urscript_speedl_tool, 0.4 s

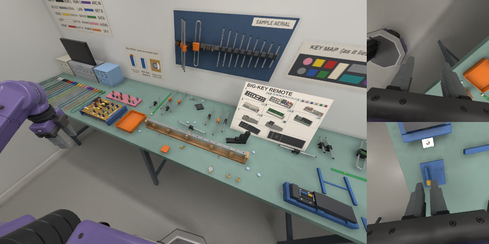R 744 608 57, 0 100 0, 42 0 91, 14. L -455 430 323, 0 100 0, -10 0 100, 50. Base. Head 14 46. Camera 1521, 0 72 70, 100 0 0

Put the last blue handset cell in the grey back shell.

speedl(in_tool([0.007, 0.002, 0.081, 0.00, 0.00, 0.00]), a=5) # right
rq_move(217) # right
speedl(in_tool([0.000, 0.000, 0.000, 0.00, 0.00, 0.00]), a=5) # left
rq_move(120) # left
set_base([0.000, 0.000, 0.000])
set_head([0.00, 0.00])
